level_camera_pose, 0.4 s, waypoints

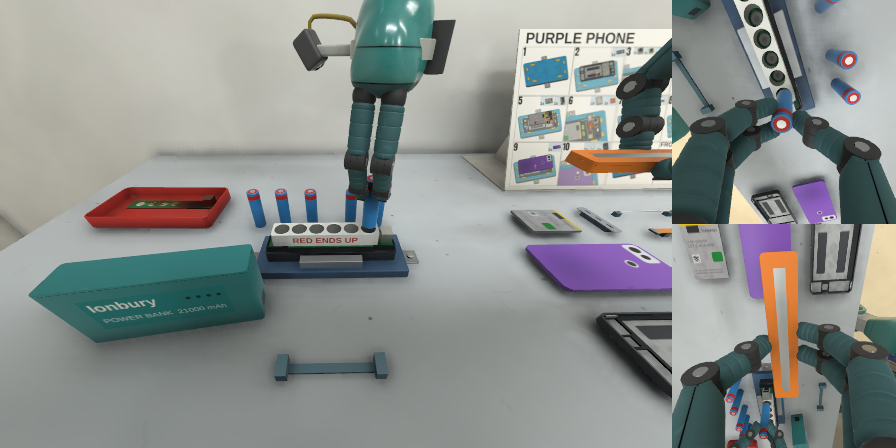R 263 66 176, -1 100 -1, 2 -1 -100, 18, tips 0 -18 145, 12 17 146, -12 17 145. L 44 117 223, 0 100 -2, 37 2 93, 9, tips 0 14 146, 12 -13 147, -12 -10 146. Base. Head 0 38. Camera 236, 0 62 79, 100 0 0
R566516294499600499502499400018t500500500i500500500m500500500 L511529306500600498537502593009t500500500i500500500m500500500 B500500500 E500500

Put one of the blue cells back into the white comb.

R566516294499600499502499400004t500530484i500476488m500477489 L511535305500600498537502593000t500496499i500507498m500501500 B499500500
